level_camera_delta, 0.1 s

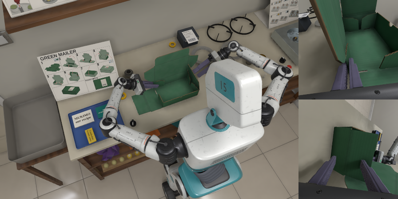R 271 1180 836, -76 57 -31, -53 -82 -22, 70. L 16 1251 798, 80 53 29, 35 0 -94, 6. Base. Camera 1280, -2 87 48, 100 2 0

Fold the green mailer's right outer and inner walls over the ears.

R484506494500500498499 L499502501500499501494 B500500500
